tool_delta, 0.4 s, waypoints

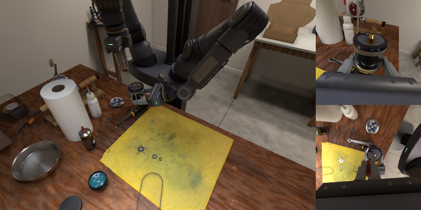R -130 349 590, 8 100 -2, 22 0 98, 11. L -89 522 606, -91 34 25, 27 0 96, 69. Base. Camera 594, 0 69 73, 100 0 0

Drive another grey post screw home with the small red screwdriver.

R498498499500500387489 L501500500500500500490 B500500500
